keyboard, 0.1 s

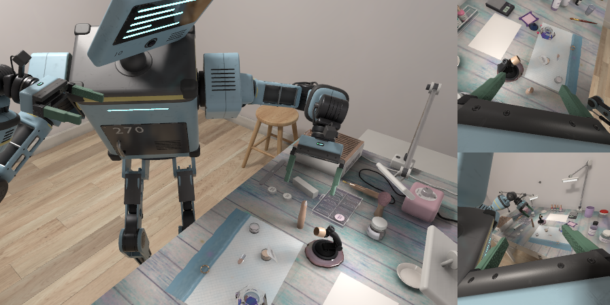R -317 341 682, 96 26 -9, -8 -4 -100, 110. L 221 556 677, -29 77 -58, -90 -1 43, 110. Camera 719, 1 56 83, 100 -1 0

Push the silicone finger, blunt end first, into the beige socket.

L> d3 f9 w7 i1 l1
